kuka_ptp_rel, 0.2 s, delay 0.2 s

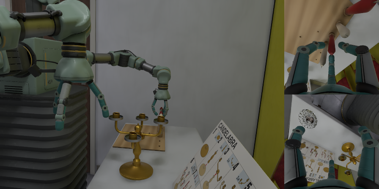R joints 101 72 -79 133 -119 130 106, 329 -328 309, 0 0 -100, 0 100 0, 142, tips 0 -82 147, 71 41 147, -71 41 147. L joints 96 50 -115 75 -105 86 60, 556 404 135, -1 0 -100, 47 88 0, 40, tips 0 29 146, 24 -14 146, -24 -14 146. Torso joints 365. Base. Camera 551 -845 464, -9 98 -17, 99 10 4

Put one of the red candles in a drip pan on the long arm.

L: PTP_REL {A1 -1.49, A2 -0.34, A3 0.30, A4 -0.71, A5 0.04, A6 -1.27, A7 0.30}
L: GRIP(37.6)
L: SET_thumb({thumb_x 0.0, thumb_y 3.9, thumb_z 1.3})
L: SET_index({index_x 6.6, index_y -3.6, index_z 2.5})
L: SET_middle({middle_x -6.6, middle_y -3.6, middle_z 2.4})
